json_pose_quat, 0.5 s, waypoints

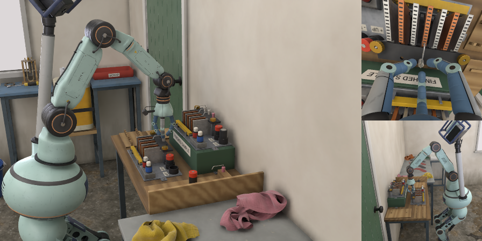R 413 66 103, -3 -1 -100, 37 93 -2, 26, tips 0 -21 147, 18 10 147, -18 11 146. Base. Camera -87 -1645 782, 31 89 -33, 94 -33 -1
{"arm": {"position": [0.413, 0.066, 0.103], "rotation": [0.013, -0.187, -0.982, 0.006], "gripper": 0.026, "thumb": [0.000, -0.021, 0.147], "index": [0.018, 0.010, 0.147], "middle": [-0.018, 0.011, 0.146]}, "base": [0.000, 0.000, 0.000]}

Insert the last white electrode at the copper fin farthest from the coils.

{"arm": {"position": [0.413, 0.066, 0.118], "index": [0.019, 0.011, 0.147]}}
